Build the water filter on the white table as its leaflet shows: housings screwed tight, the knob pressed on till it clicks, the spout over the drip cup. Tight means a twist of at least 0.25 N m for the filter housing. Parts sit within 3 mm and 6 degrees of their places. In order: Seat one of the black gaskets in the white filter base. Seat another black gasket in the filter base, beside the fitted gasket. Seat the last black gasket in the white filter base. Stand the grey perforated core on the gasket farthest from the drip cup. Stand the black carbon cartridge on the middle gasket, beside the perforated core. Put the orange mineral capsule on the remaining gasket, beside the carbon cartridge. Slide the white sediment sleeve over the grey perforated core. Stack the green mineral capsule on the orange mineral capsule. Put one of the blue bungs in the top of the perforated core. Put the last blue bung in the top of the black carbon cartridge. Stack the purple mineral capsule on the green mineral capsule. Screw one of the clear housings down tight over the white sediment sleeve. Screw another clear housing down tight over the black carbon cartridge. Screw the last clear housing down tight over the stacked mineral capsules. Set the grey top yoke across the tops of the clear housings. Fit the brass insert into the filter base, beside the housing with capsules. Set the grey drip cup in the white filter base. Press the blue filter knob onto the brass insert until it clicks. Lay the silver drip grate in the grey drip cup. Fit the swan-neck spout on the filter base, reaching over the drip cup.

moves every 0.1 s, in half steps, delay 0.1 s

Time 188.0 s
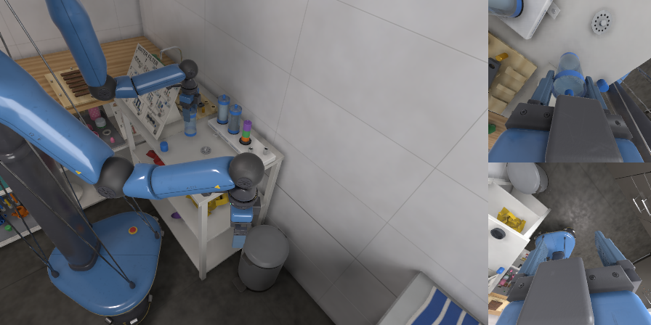C546 R511670349500600500503500400094e436636359 L461702509500600500472500404059e387653477

L555458483500424500500
L554462484500420500500
L551464484498416499500
L547468486498414499500
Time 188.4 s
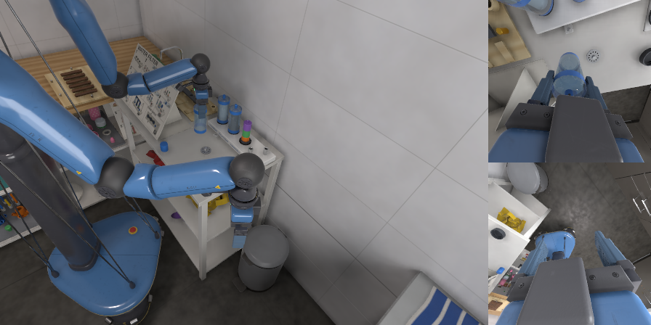C546 R511670349500600500503500400094e436636359 L473694505500600500531500405059e397651480

L547468486500412500500
L545468485500412500500
L545470485500412500500
L544470487500412500500
